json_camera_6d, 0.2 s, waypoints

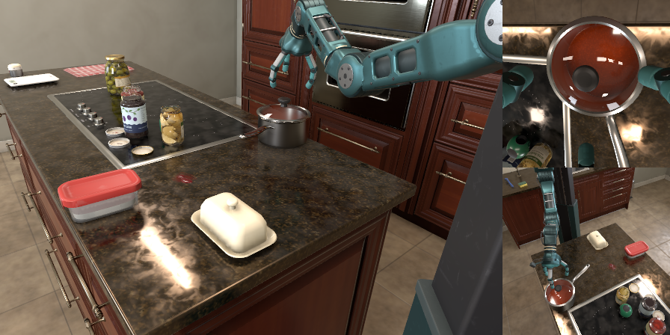R 119 -280 1130, -10 72 68, 12 69 -71, 111, tips 0 -64 153, 55 32 153, -55 32 153. Camera 478, 2 -89 -46
{"arm": {"position": [0.119, -0.280, 1.130], "rotation": [0.987, -0.013, 0.158, 0.123, 0.692, -0.712], "gripper": 0.111, "thumb": [0.000, -0.064, 0.153], "index": [0.055, 0.032, 0.153], "middle": [-0.055, 0.032, 0.153]}}

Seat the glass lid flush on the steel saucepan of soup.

{"arm": {"position": [0.125, -0.299, 1.103], "rotation": [0.987, -0.014, 0.158, 0.124, 0.688, -0.715], "gripper": 0.143, "thumb": [0.000, -0.082, 0.153], "index": [0.071, 0.041, 0.152], "middle": [-0.071, 0.041, 0.153]}}
